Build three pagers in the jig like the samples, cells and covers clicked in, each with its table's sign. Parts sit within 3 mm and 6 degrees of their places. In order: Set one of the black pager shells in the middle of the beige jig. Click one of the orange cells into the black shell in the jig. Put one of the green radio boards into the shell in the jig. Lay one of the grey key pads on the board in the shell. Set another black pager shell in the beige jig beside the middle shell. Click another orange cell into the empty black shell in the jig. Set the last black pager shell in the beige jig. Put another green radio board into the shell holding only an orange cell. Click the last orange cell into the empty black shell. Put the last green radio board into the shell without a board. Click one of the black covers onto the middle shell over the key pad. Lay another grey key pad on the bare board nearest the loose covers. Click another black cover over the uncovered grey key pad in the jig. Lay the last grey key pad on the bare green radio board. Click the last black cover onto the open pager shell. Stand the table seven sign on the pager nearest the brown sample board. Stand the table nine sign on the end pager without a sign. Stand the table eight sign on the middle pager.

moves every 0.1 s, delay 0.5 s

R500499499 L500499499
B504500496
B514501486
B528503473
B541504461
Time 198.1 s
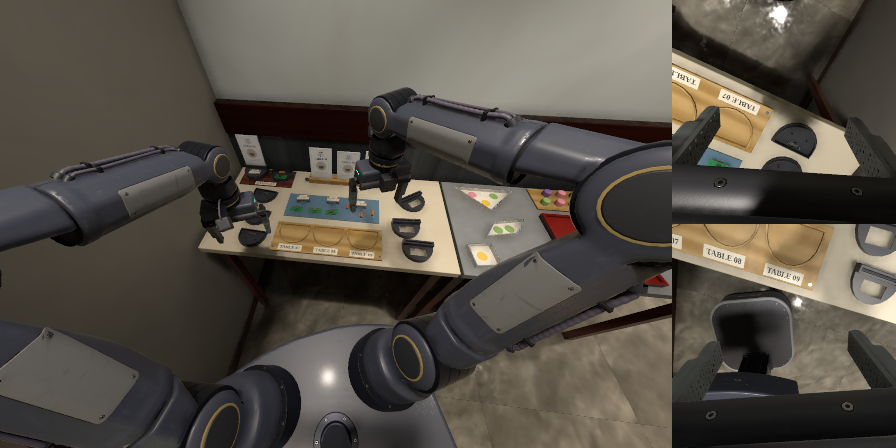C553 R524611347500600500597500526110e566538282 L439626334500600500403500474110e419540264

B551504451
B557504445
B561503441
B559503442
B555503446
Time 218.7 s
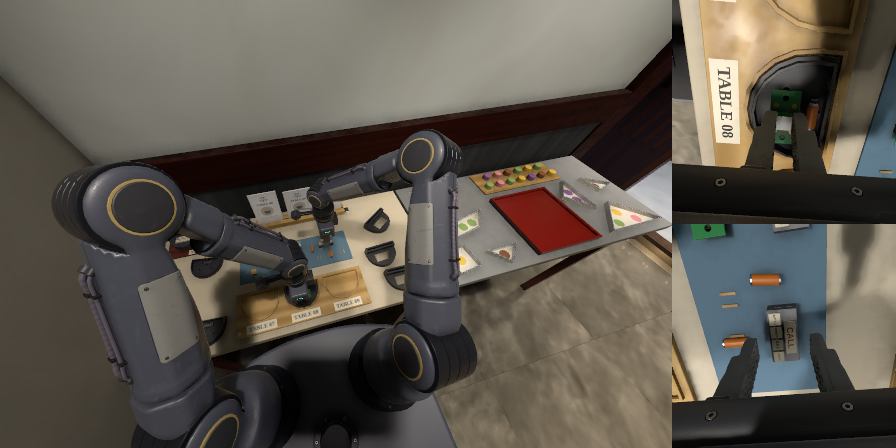C553 R489678365500600500475500597044e541568335 L472678314500600500476500597013e439551293

hold
hold
hold
hold
hold
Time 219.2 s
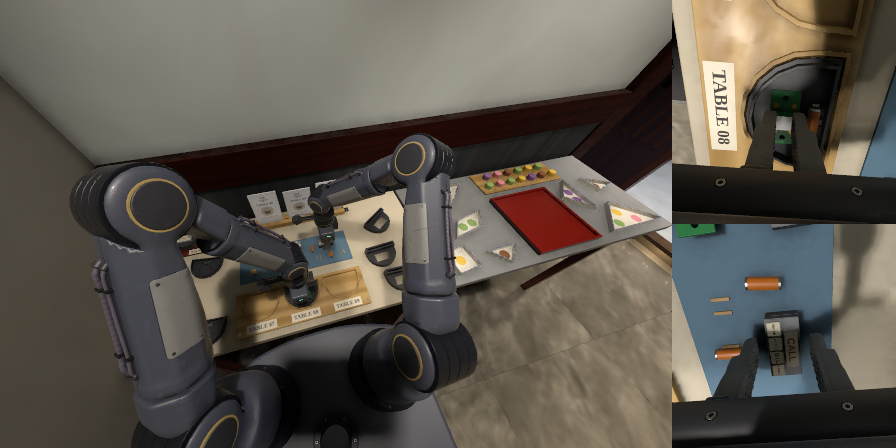C553 R489683365500600500475500597044e540571337 L472681314500600500476500597013e441553295

L499500499
hold
hold
hold
R500500499501500500479 L500500499500500500510
L500500499500500500505
R500499499
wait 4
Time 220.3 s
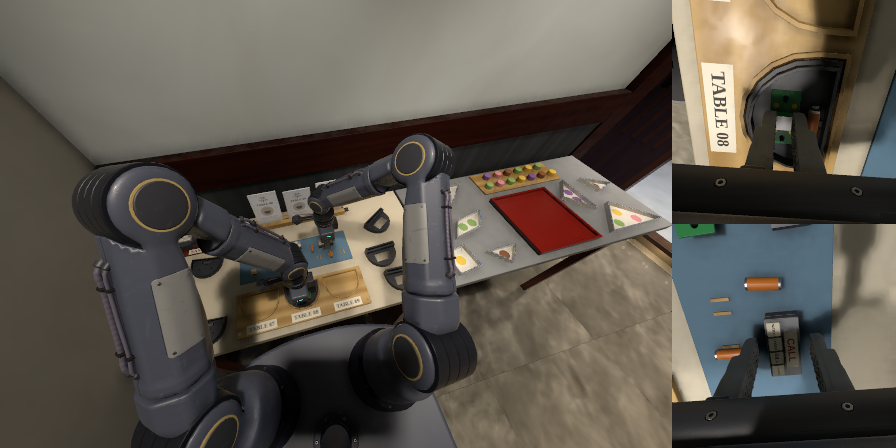C553 R489683364500600500475500597044e539571336 L472682314500600500476500597013e441553295

R500499499500500500495
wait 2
R500495499 L500494499
R499490498 L498489498
R497485491 L490488494
R494483481 L479488490
R489485468 L464491485500501500500
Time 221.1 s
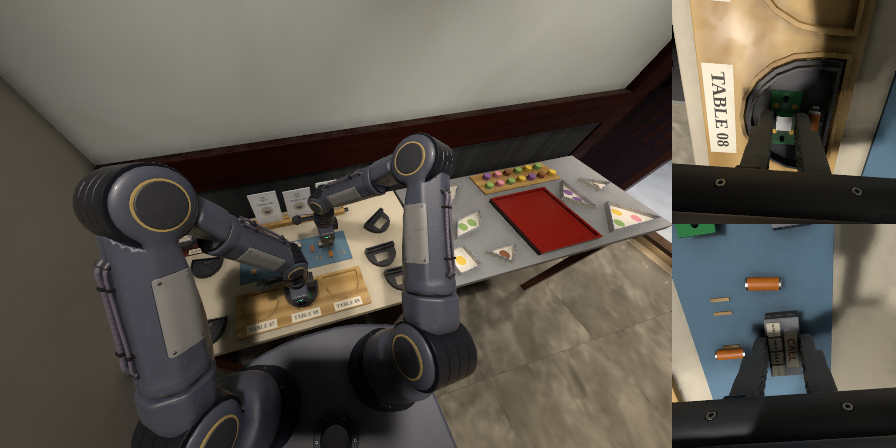C553 R489683364500600500475500597027e540571336 L472682314500600500476500597018e441553295

R485489456 L451496481
R484492451 L446498478500501500500
R483494449499501500500 L444498477500501501500
R484498450 L445497477500502501500
R484500450 L444497477
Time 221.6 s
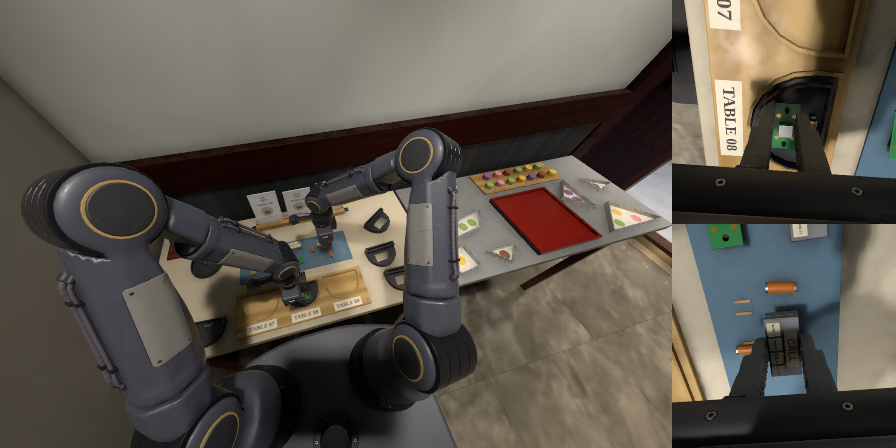C553 R487676359500600501475499597027e540566333 L465676311500600500476500597018e435550290

R484501451 L443498477500501500500
R486501456 L446498477500501500500
R489503465e481498492 L448497479500501501500
R493504476e486501496 L454497482500501501500
R498503487e492501499 L464498486500501501500
